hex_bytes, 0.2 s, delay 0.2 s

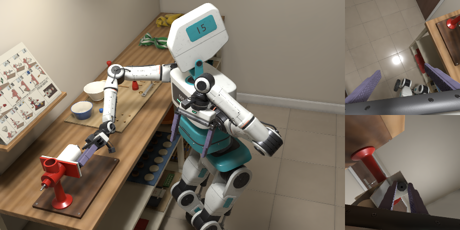R -467 1088 1259, -33 1 -94, 73 -64 -26, 31. L -4 941 1163, -26 96 -13, -82 -15 56, 128. Base. Camera 1264, -4 56 82, 100 7 0

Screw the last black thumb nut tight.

800800800800800800FF2800800800800800800000800800800
